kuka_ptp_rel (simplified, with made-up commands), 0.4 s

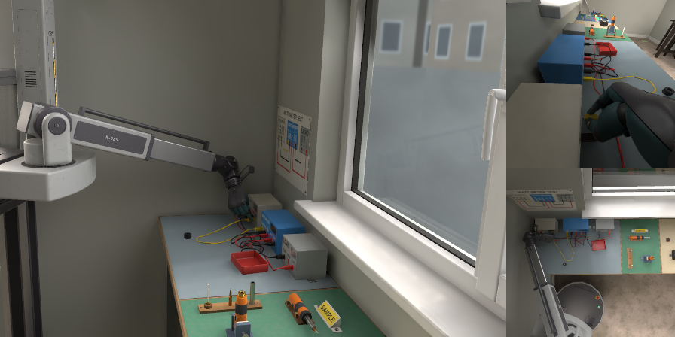R joints -46 73 267 -40 -82 158, 656 424 38, 50 11 -86, -2 -99 -13, 0, tips 11 46 119, 15 65 122, 7 33 70, -8 29 64, -17 31 57. Torso joints 690. Base. Camera 857 -1565 678, -10 97 -22, 99 11 4

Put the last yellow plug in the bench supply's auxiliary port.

PTP_REL {A1 0.00, A2 0.27, A3 7.0, A4 0.44, A5 -0.47, A6 0.19}
SET_thumb({thumb_x -4.3, thumb_y 2.2, thumb_z -2.9})
SET_index({index_x -2.5, index_y 0.6, index_z 2.2})
